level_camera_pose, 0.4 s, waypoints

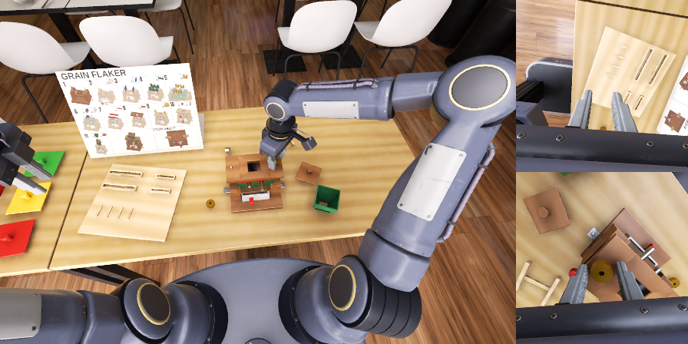R 55 578 409, 0 100 0, -58 0 -81, 38. L -458 436 252, 1 100 0, -16 0 99, 26. Base. Camera 733, 0 84 54, 100 0 0
R514644352500600500442500419038 L385609313501600500484500599026 B500500500

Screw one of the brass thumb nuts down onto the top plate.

R514645352500600500442500419000
